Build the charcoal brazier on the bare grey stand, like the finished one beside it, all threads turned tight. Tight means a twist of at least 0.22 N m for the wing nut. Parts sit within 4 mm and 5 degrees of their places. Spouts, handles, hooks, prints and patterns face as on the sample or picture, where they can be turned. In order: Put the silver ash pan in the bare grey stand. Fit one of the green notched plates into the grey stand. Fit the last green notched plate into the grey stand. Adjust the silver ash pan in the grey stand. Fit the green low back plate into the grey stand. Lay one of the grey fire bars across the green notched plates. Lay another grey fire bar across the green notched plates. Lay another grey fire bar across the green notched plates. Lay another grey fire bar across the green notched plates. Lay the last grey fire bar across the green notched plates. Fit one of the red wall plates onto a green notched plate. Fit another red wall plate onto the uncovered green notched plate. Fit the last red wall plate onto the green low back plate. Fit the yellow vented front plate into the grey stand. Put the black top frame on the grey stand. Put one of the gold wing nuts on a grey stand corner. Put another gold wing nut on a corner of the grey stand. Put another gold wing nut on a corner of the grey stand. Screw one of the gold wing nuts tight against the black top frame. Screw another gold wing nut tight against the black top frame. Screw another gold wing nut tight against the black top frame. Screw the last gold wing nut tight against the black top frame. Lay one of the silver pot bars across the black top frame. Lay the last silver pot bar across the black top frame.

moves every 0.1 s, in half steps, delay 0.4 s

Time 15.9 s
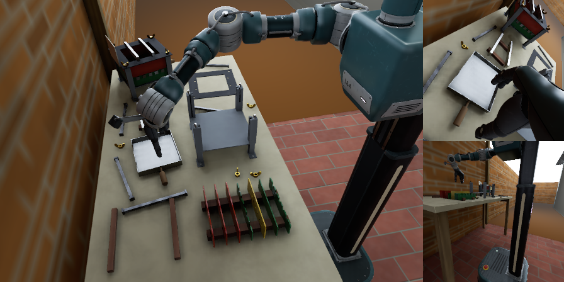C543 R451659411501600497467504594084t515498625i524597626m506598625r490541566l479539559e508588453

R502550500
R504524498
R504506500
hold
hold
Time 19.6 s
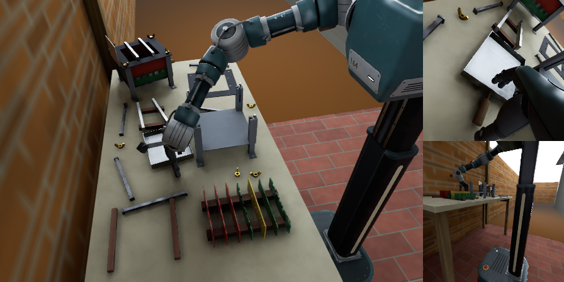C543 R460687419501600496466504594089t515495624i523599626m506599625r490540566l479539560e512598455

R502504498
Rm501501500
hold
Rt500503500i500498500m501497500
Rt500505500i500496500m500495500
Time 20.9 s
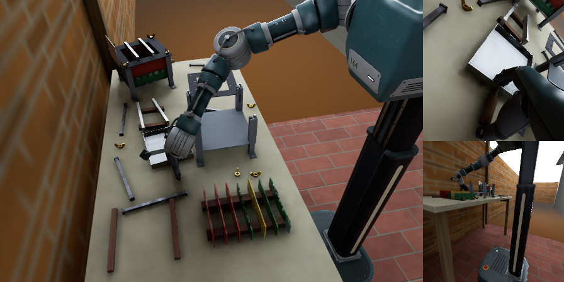C543 R460694419501600496466504594077t515501624i523594626m506594625r490540566l479539560e513603452

Rt502537494i499481500m499479497
Rt502538494i499480500m499479497r500500497l501500497
Rt502538493m499479497r500500497
Rl501501498
Rr500500497l500500498
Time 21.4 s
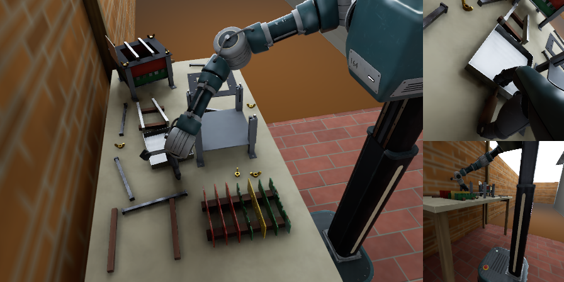C543 R460694419501600496466504594071t515506625i524593626m507592625r490540564l479539558e513603452

R502496500
R502488498r499500497l500500498
R502476498
R502460500
R502450502m500479497r500501499l500501499e489468511
R502448500
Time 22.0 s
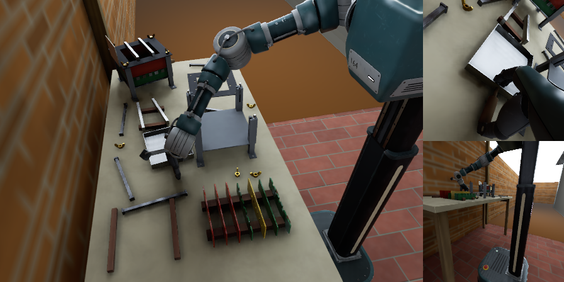C543 R460694419501600496466504594071t515506625i524592626m506592625r491540559l479539554e513603453

R502454498
R502472498r500501499l500501499
hold
R502496498
R502496498504500502500r500501499l500501500
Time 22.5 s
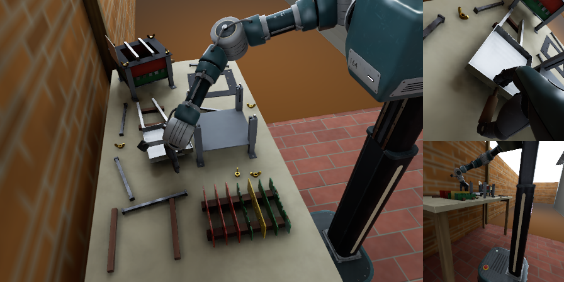C543 R460686419501600495466505594071t515506625i524592626m506592625r490541558l479540552e511597457

hold
hold
R502474500504500500500
R502450500
R502424500
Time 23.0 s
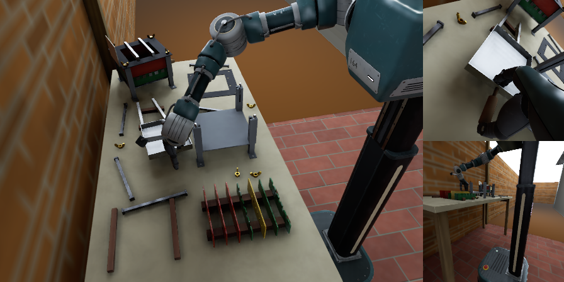C543 R460682419501600495466505594071t515506625i524592626m507592625r490542556l478542551e511595458

R504408500e492448519
R502394498e494440520
R502394498e495444514
R502398498e499446514
R502404500e499450510
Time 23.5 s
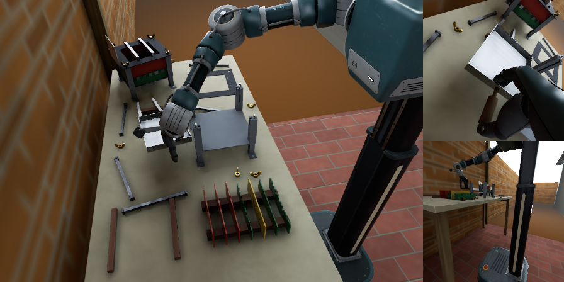C543 R460673419501600496466504594071t515506625i524592626m507592625r490542556l478542551e510590460

R502422500e500462506
R502448498e500474498
R502472498
hold
R502496498
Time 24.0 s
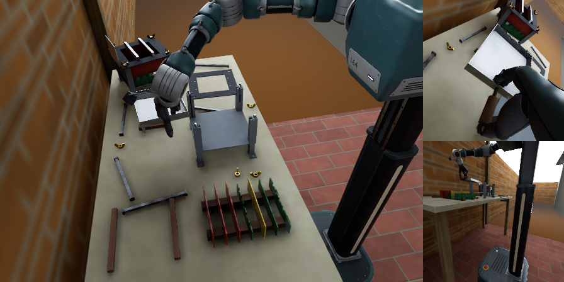C543 R460644419501600496466504594071t515506625i524592626m507592625r490542556l478542551e509575466

hold
B499500500
R504496498504500502500 B492497500
R504496498 B479493500
B464488501
B453485501
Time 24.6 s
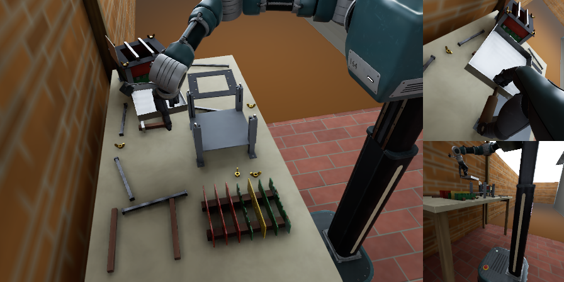C543 R460639419502600496466504594071t515506625i524592626m507592625r490542556l478542551e509571466

B446483501
B444482501
B448483501
B456486501
B468490501
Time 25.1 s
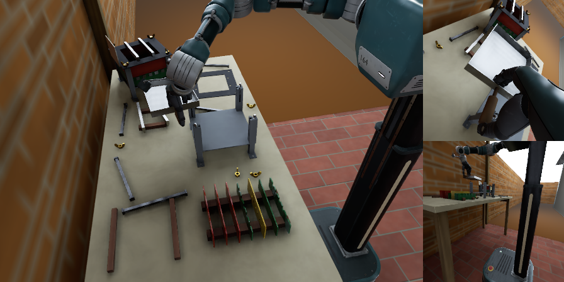C543 R472639425501600497466504594071t515506625i524592626m507592625r490542556l478542551e522571473

B482494501
hold
hold
hold
hold
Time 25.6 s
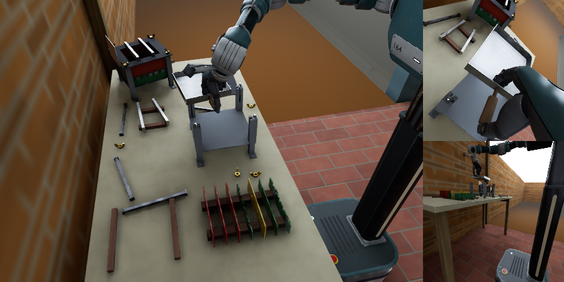C543 R497639438501600496466504594071t515506625i524592626m507592625r490542556l478542551e545571485

hold
hold
hold
hold
hold
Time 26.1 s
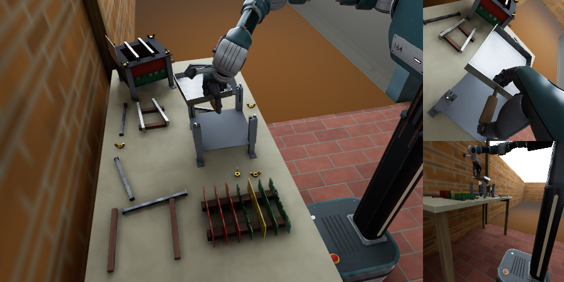C543 R496640438501600497466504594071t515506625i524592626m507592625r490542556l478542551e546571485

hold
R512496505502492500500
R519498510502482500500
R525498516502474502500t504537494r499501500
R530500521502466502500
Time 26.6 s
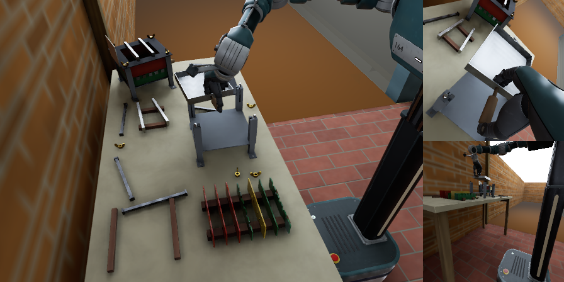C543 R497639438501600496466504594071t515506625i524592626m507592625r490542556l478542551e546571486

R534500523504462500500
R536500521504462500500
R534500521502464500500
R534500521502464500500t501538493i498480499e522492556
R534500521502462500500e524488554
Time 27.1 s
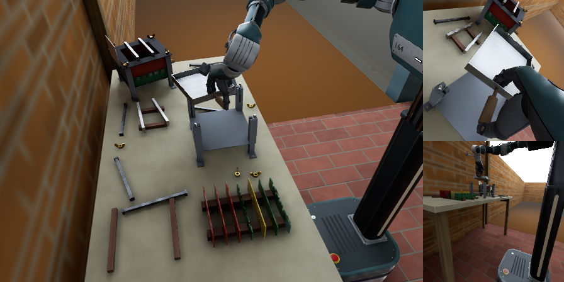C543 R502639442501600496449504586071t516506625i524592626m507592625r490543556l478542551e548570494

R536500521502462502500e526490552
R536500521502462502500e530496557
R534500523502462502500e532498555
R534502523502462502500e536498557
R534502521500462502500e540500557
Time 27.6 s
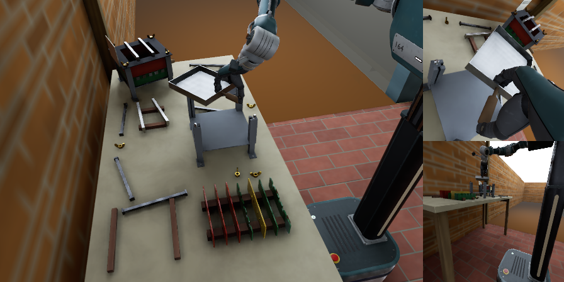C543 R510640448503600498422504563070t516506625i523592626m506592625r489543556l478542551e553568509

R534500521500464502500e542500556
R534498521502464502500
R534500521502462502500
R534502521500462502500
R534508521500464502500
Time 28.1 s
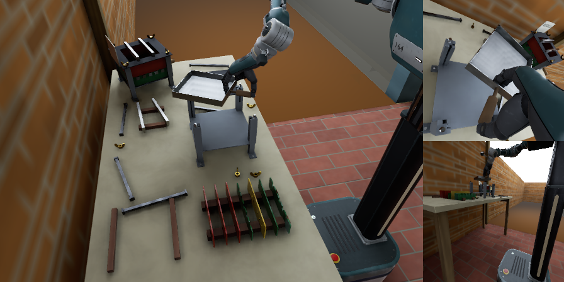C543 R519642455503600499405503531070t516506625i523592626m506591625r489543556l478542551e562567524

R531516519500466502500
R525528514500472502500
R519532510500480502500t501538493i499481500
R512522505500490502500
hold
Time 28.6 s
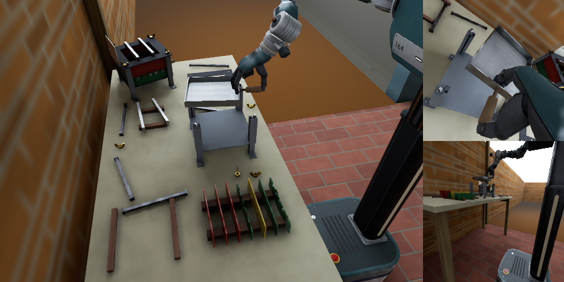C543 R528643461503600501400503497070t516506625i523592626m506592625r489543556l478542551e575569537

hold
hold
hold
hold
R500496498500500504500
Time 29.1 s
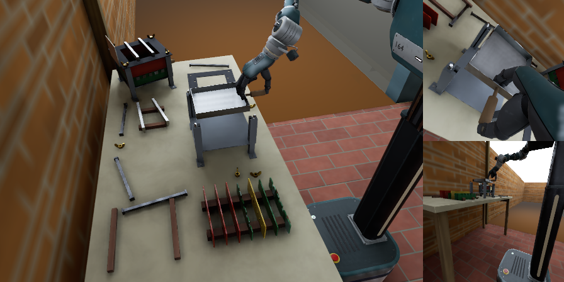C543 R531650464504600501402504481071t515506625i523592626m506592625r489543556l478542551e580572542

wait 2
R502496498
hold
R502498498
R504510496502500504500
R506528495502500506500e491506493
R506548496
R504560498
R502568498502500502500
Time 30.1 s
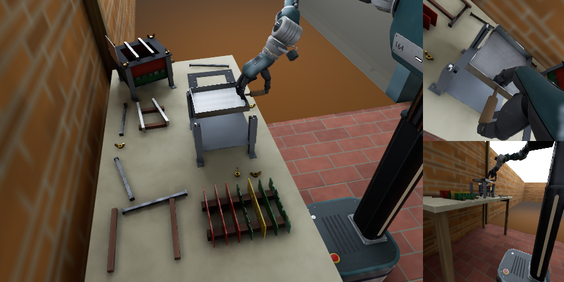C543 R531649464503600501402503481071t515506625i523592626m506592625r489543556l478542551e580572542

R502568498
R502568498
R502564498e485528485
R502550498
R502532498
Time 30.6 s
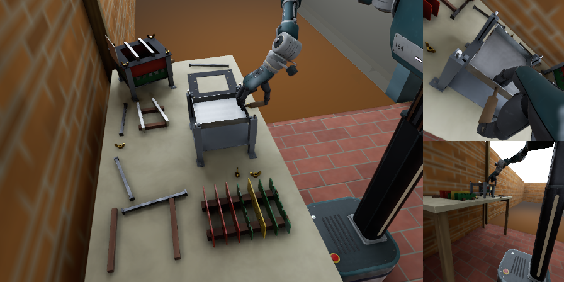C543 R532663463502600503402502481071t515506625i523592626m507592625r489543556l478542551e576577538

R502514498
R502502498
hold
hold
R502500498500500500500t501520499i500490500m500489499
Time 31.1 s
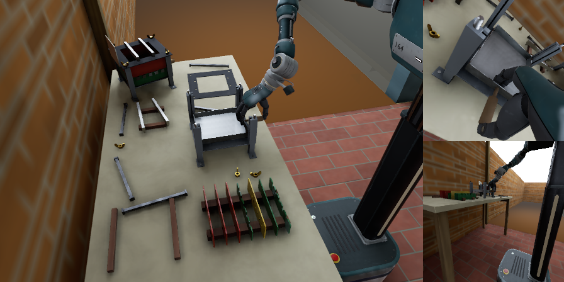C543 R532679463502600503402502481071t515506625i523592626m507592625r489543556l478542551e572584534

Rt499500500i500500501m500499500
Rt500499500i500501500m500501500
Rt500499500i500502500m500502500
Rt500499500i500502500m500502500
Rt500498500i500503500m500503500
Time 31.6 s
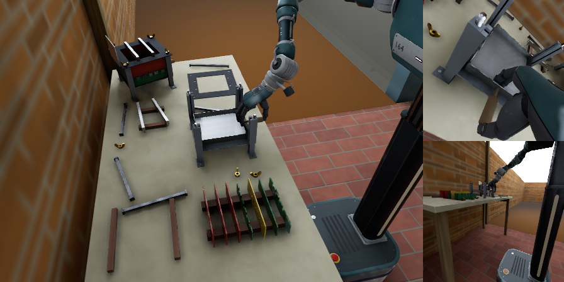C543 R531680463502600503402502481071t515506624i523592626m507592625r489543556l478542551e572584534

Rt500490499i500506500m500509500r500498503l501498502
Rt500491500i500507500m500511500r500499503l500499503
Rt500494500i500503500m500510500r500498506l501498505
Ri500499500m499506499r500500504l500499504
Rt501501500i500497500r500500502
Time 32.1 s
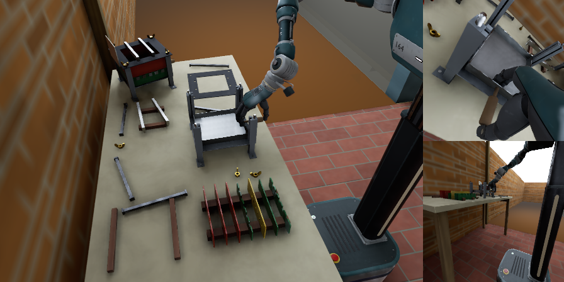C543 R532680463501600503402502481079t515502624i524596626m507595625r489543556l478542551e572585534

Ri500500499m500497500r500500502l500500502
Rt500501500i501502497m500494500
Ri501504496m500492500r500500502l501500502
Ri501503497m500495500r500500502
Ri500501500
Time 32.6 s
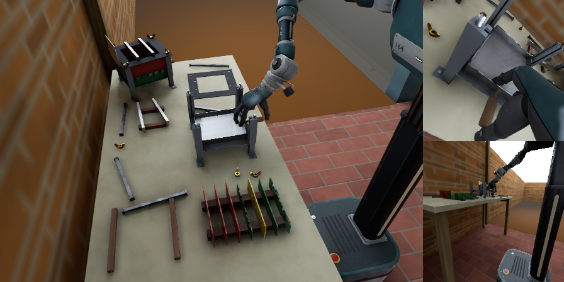C543 R531680463501600503402502481093t515494624i523597627m506607625r490541562l478540557e572585534

R502496500t500503500i500492501m500497500r500499502l501500501
R502480500t500509500i499485501m500492500
R502460496t500512500i500486500m500487500
R503442486t500512500i500492500m500487500
R506430472t500498500i500502500m500488500e498470502
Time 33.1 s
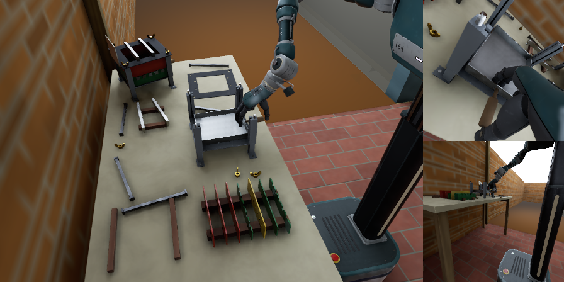C543 R532680463501600503402502481089t515495624i524600624m506599625r490541565l478540559e572585534

R507420458m500488500e487464491
R508414446m500488500e479462484
R509414441500500502500i500501500m500488500e474466478
R511418437m500489500e471466468
R512440425m500489500e456474450
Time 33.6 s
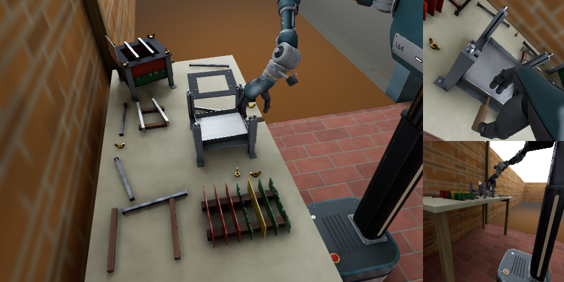C543 R532668461501600502402502481062t515507624i524585625m506583625r490540566l479539560e573580535

R513468411500500502500t501515500i500491500m500497498r500500498l500500499e444490429
R514500401t500502500i500496500m500499500r501500500l500499500e437504411
R516524401t500505500i500493501m500498501e442522403
R518540403498500502500t500506499i500491500r500500501
R516546407t500512500i500488500e462542401
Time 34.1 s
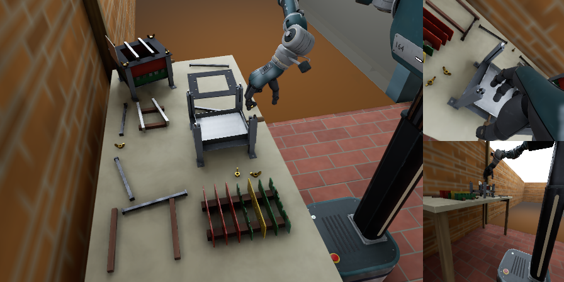C543 R534647442500600502402500482060t515501624i524590625m506563625r490540566l479539560e564571526

R516548407t500513500i500488500e470542401
R516548407498500502500t500512500i500488500e478542402
R516548407t500512500i500488500e488548403
R516548407498500504500t500511500i500494500e494544405
R516548407t500505499i499497499m500497499
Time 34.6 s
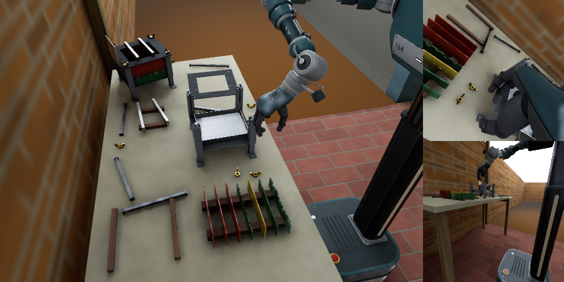C543 R538655416499600501402499482037t515516624i524574625m506561626r490540566l479539560e550577500

R516548407t501517494i498490497m500491496r500500498l500501498
R513546411t500502500i500498500m501500500r500501500l500501500e515544411
R513542417498500502500t501509498i500496499m500497499r500500499l500500499e519536417
R511534433t499493503i501504502m500505502r500500501l500500501
R510524453t499496502i501503501
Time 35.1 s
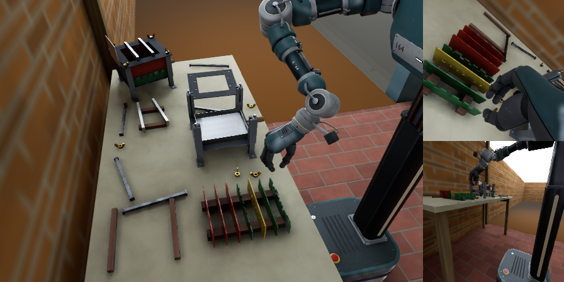C543 R541668391497600500402497482014t515531624i523562625m506559625r490540566l479539560e547589473

R506512476500500502500m500504501
hold
hold
hold
hold
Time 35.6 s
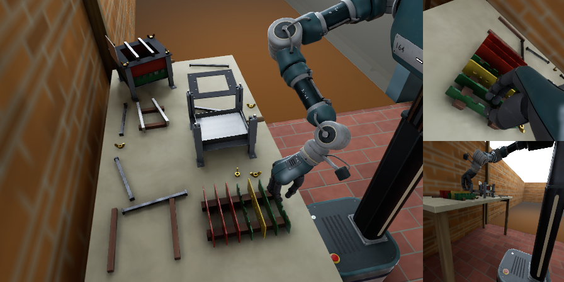C543 R544678373497600500402497482011t515533624i524560625m506560625r490540566l478539559e551599454

hold
R502500500
R502500502
hold
R502500500
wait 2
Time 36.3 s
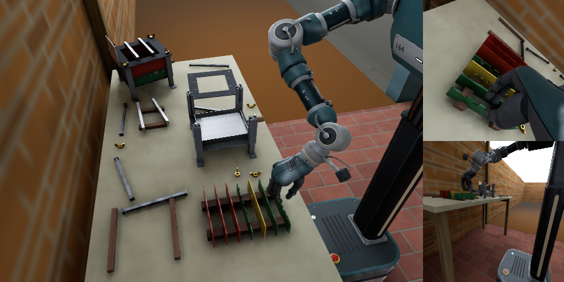C543 R544678373496600499402496482013t515533625i524561625m506561625r490540566l478539560e552599453

R498510496
R496520494
R498530496
R500534498498500502500
R502534498
R502530498e514536503
R502518500e511530507
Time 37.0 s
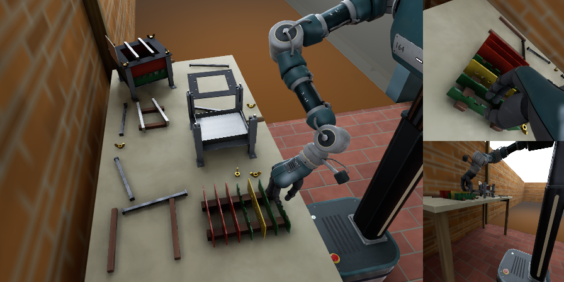C543 R543680373496600500402496482013t515533625i524561625m506561625r490540566l478539560e552601452

hold
R500500500
hold
Rt500505500i500497500m500498501
Rt500507500i500495500m500496501
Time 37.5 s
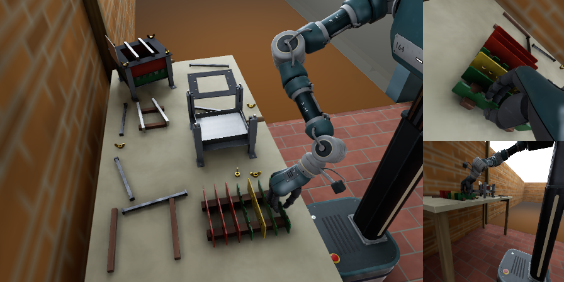C543 R543688372496600499402496482013t515533625i524561625m506560625r490540566l478539560e555608453

Rt500507500i500494500m500495500
Rt500506500i500494500m500494500
Rt500505500i500494500m500494500
Rt501511496i499496498m500496498r500500499
Rt504528487i497489494m499489493r500500497l501500498
Rt506542475i495482490m498483488
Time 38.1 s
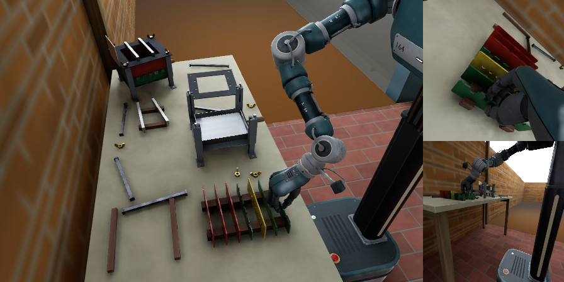C543 R543688372495600499402495482003t515539625i524556626m506556626r490540566l478539560e555608453

Rt507542473i494479489m498480487r500500497l501500497
R502494500t507542473i495477488m498479486r500500497
R500478500r500500497l501500498
R500458504r500500497l500500498
R494444520500492500500t507541474r500500497l500500498
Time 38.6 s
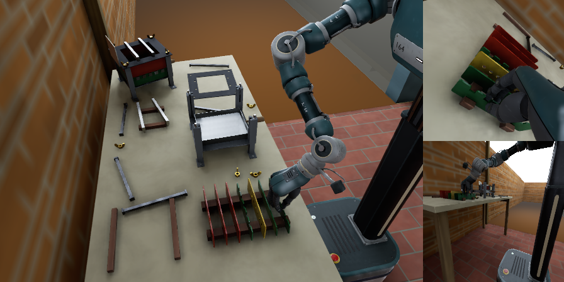C543 R543688373496600499402495482000t515542624i524554625m506554625r490540564l479539558e555608453

R486440543500482500500e469450558
R474440568500472502500r500501497l500501498e467438590
R469442586500466502500e475436614
R466444594500462502500e486432625
R466444594500462502500r499501499l500501498e498428626
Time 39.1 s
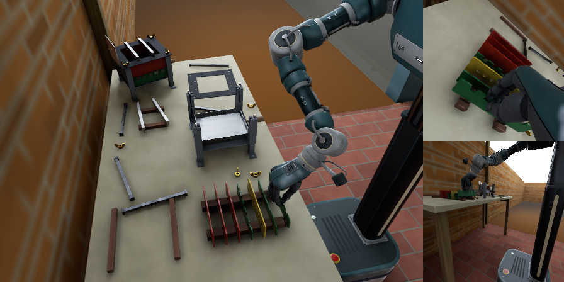C543 R542681374496600499402495480000t515543624i523554625m506554625r490540560l479539555e553604456

R469444590500462500500e510424623
R469444590500462500500e523424616
R467444590500462500500r500502499l500501500
R467446590500462500500
R465446589500462500500
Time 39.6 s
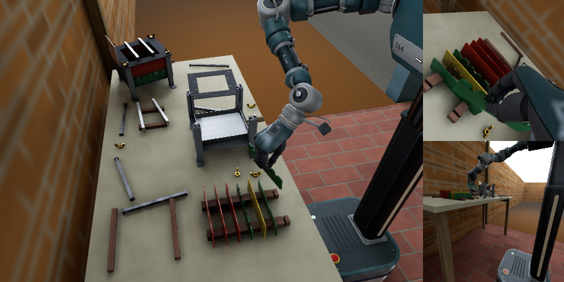C543 R533666396494600496413493451000t515543624i523554625m506554625r490541557l478541552e547587486

R467448586498462500500e545416562
R477458562498472502500e533428533
R487474537500482502500e518440505
R490484525502488500500e507440487
R490486525500488500500e507450487
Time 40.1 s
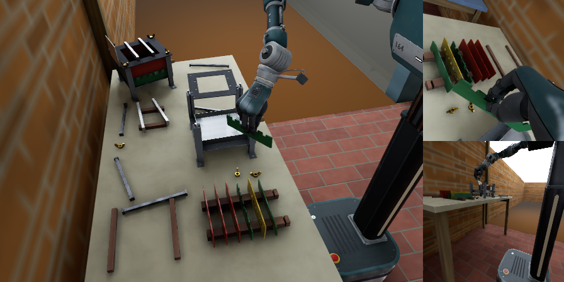C543 R524651421496600495436493424000t515543624i523554625m506554625r490543556l478542551e556566514

R490484527500490502500
R492484527500490502500
R489484533500484500500
R482486555500474500500
R474486572500468500500
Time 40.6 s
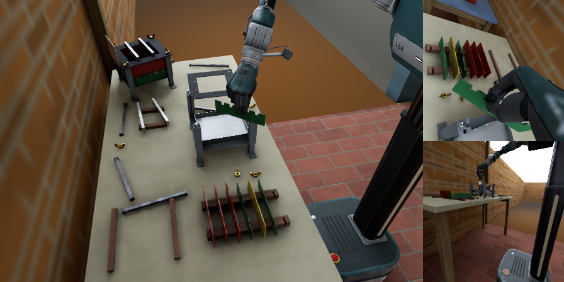C543 R519644433497600492451491413000t515543624i523554625m506554625r490543556l478542551e562550517

R471492582498464502500
R469500586498462502500
R467506590498460502500
R465506589498460502500t506540475i496478489m498478486e493528493
R465508587498462500500e479518482
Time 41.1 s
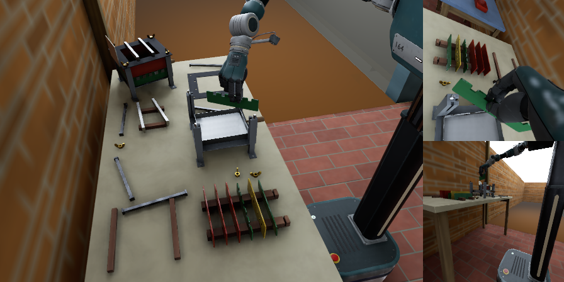C543 R514640447498600492467491406000t515543624i523554625m506554625r490543556l478542551e569564532

R467506582500464500500
R475504566500470502500
R484504547500478502500
R494500522502488500500
R500498504502496500500
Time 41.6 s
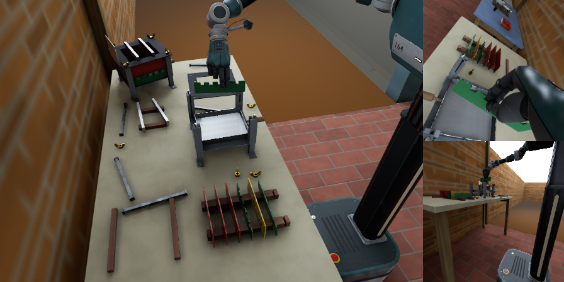C543 R504642471501599488501488401000t515543624i523554625m506554625r490543556l478542551e571574534

hold
hold
hold
hold
R506506504500500502500
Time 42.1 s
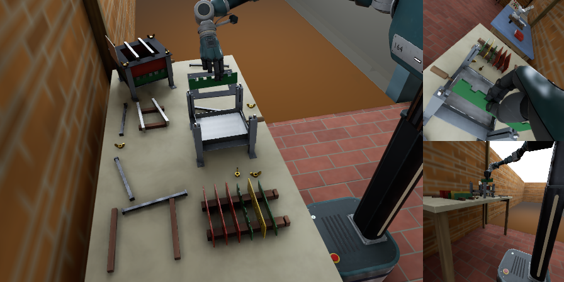C543 R500643482502599488518488402000t515543624i523554625m507554625r490543556l478542551e567577529

R509514509498500504500
R509518507
R506518500
R502518498
R502518496
R502516496
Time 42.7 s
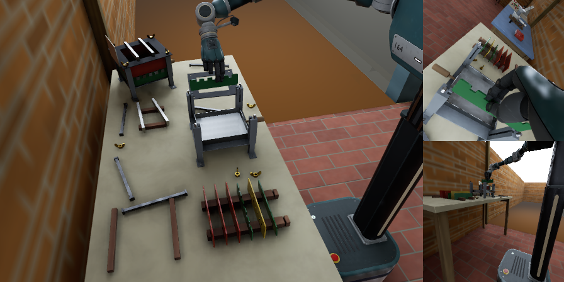C543 R500645483501599487518487402000t515543624i523554625m507554625r490543556l478542551e567578530

R504516498
R504510500
hold
hold
hold
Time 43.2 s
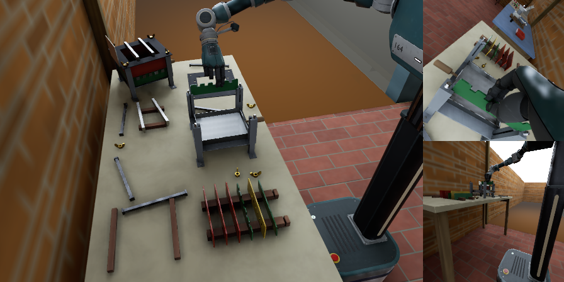C543 R500651483501599487518487402000t515543624i523554625m507554625r490543556l478542551e567580530

hold
R502496496e493496493
R504494496
hold
hold
Rm498477485
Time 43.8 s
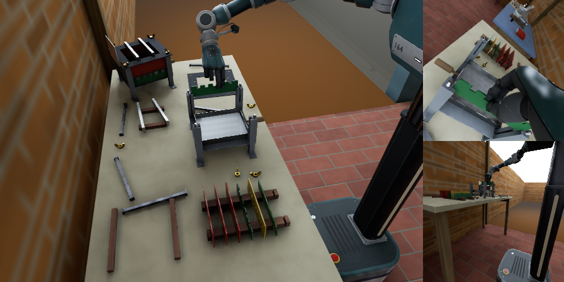C543 R501652483501599487518487402000t515543624i523554625m507554625r490543556l478542551e567581530

R502498498
R502510498
R504530498
R504548498e495538488
R502560496e491544481
R502566496
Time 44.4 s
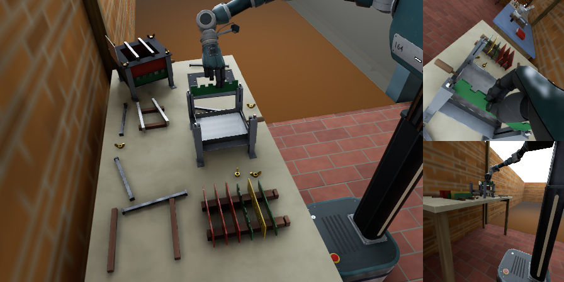C543 R501651483501599487518487402000t514543624i523554625m506554625r490543556l478542551e567580529

R502564496502500502500
R504554498
R504540498500500502500
R502522496
hold
